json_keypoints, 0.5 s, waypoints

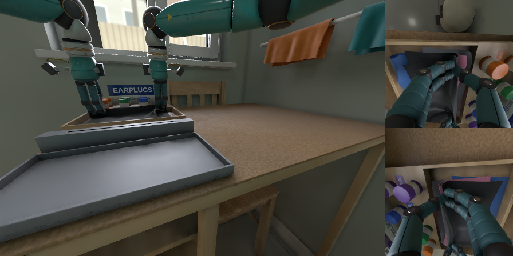R 659 -71 50, 19 1 -98, -98 -3 -19, 0, tips 0 -13 144, 12 0 145, -12 -1 145. L 644 119 45, 18 0 -98, 98 2 18, 0, tips 0 16 144, 12 3 144, -12 4 144. Base. Head -19 19. Camera 178 -30 123, 90 -31 -32, -32 -95 0
{"right": {"points": [636.0, -72.5, 167.8, 668.6, -70.6, 51.9, 648.9, -71.1, 48.1], "thumb": [0.0, -12.8, 143.5], "index": [11.5, -0.1, 144.6], "middle": [-11.5, -0.6, 144.7]}, "left": {"points": [622.4, 118.2, 163.1, 653.9, 118.7, 46.8, 634.3, 118.3, 43.2], "thumb": [0.0, 15.9, 143.6], "index": [11.5, 3.2, 144.5], "middle": [-11.5, 3.6, 144.4]}, "base": [0.0, 0.0, 0.000], "head": [-0.329, 0.331]}

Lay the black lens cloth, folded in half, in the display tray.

{"right": {"points": [636.9, -72.7, 167.8, 681.6, -70.6, 54.2, 637.8, -71.7, 45.7], "thumb": [0.0, -21.0, 145.7], "index": [11.5, 19.9, 147.2], "middle": [-11.5, 20.5, 146.3]}, "left": {"points": [628.8, 118.6, 162.9, 672.8, 119.5, 49.0, 628.3, 118.4, 40.8], "thumb": [0.0, 21.4, 145.2], "index": [11.5, -20.3, 147.0], "middle": [-11.5, -20.1, 146.9]}, "head": [-0.327, 0.331]}
